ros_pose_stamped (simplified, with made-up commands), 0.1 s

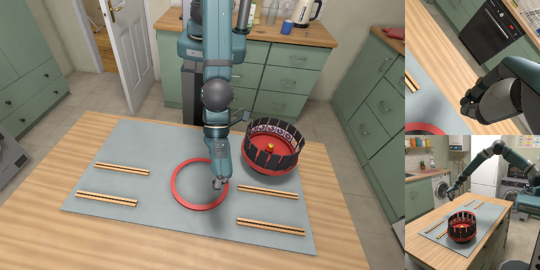R 702 151 997, -3 -2 -100, 97 23 -3, 0, tips 15 42 124, 21 51 125, 4 51 125. Base. Camera 1002 129 1479, -69 -7 -72, -15 99 5
pose: {position: {x: 0.7022, y: 0.1510, z: 0.9968}, orientation: {x: -0.620, y: -0.784, z: 0.018, w: 0.004}}
gripper: {position: 0.0000}
thumb: {thumb_x: 0.0147, thumb_y: 0.0424, thumb_z: 0.1237}
index: {index_x: 0.0212, index_y: 0.0511, index_z: 0.1254}
middle: {middle_x: 0.0038, middle_y: 0.0510, middle_z: 0.1247}
base: {forward: 0.0000, left: 0.0000, turn_left: 0.000}

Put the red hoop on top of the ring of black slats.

pose: {position: {x: 0.7040, y: 0.1440, z: 1.0005}, orientation: {x: -0.626, y: -0.780, z: 0.019, w: 0.004}}
thumb: {thumb_x: 0.0157, thumb_y: 0.0503, thumb_z: 0.1207}
index: {index_x: 0.0204, index_y: 0.0450, index_z: 0.1228}
middle: {middle_x: 0.0044, middle_y: 0.0500, middle_z: 0.1237}
base: {forward: 0.0002, left: 0.0001, turn_left: 0.000}
